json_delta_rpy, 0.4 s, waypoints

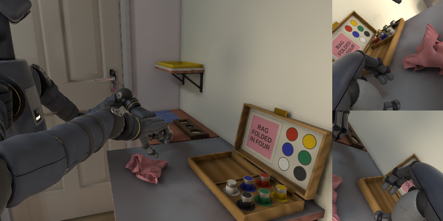R 474 -170 927, 45 17 -88, 67 58 46, 36, tips 15 21 124, 24 72 125, 6 73 125, -10 40 66, -22 39 59. L 492 80 860, 17 -30 -94, -47 81 -34, 34, tips 14 -22 125, 23 -71 125, 6 -72 125, -10 -40 66, -21 -39 60. Base. Camera 307 -790 1216, 28 92 -26, 96 -29 0

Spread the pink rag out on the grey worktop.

{"right": {"position": {"x": -12.2, "y": 1.5, "z": -10.2}, "rotation": {"roll": 4.3, "pitch": 7.8, "yaw": -3.5}, "grip": 0.37, "thumb": {"thumb_x": 0.1, "thumb_y": 0.5, "thumb_z": -0.5}, "index": {"index_x": 0.0, "index_y": 0.6, "index_z": 0.2}, "middle": {"middle_x": 0.0, "middle_y": 0.2, "middle_z": 0.1}, "ring": {"ring_x": 0.0, "ring_y": 0.0, "ring_z": 0.1}, "little": {"little_x": 0.2, "little_y": 0.0, "little_z": 0.0}}, "left": {"position": {"x": 0.0, "y": 0.0, "z": -0.2}, "thumb": {"thumb_x": 0.1, "thumb_y": 0.2, "thumb_z": 0.0}, "index": {"index_x": 0.0, "index_y": -0.2, "index_z": 0.0}, "middle": {"middle_x": 0.0, "middle_y": -0.2, "middle_z": 0.1}, "ring": {"ring_x": -0.1, "ring_y": 0.0, "ring_z": 0.1}, "little": {"little_x": 0.2, "little_y": 0.0, "little_z": 0.1}}, "base": {"forward": 0.1, "left": 0.0, "turn_left": 0.0}}
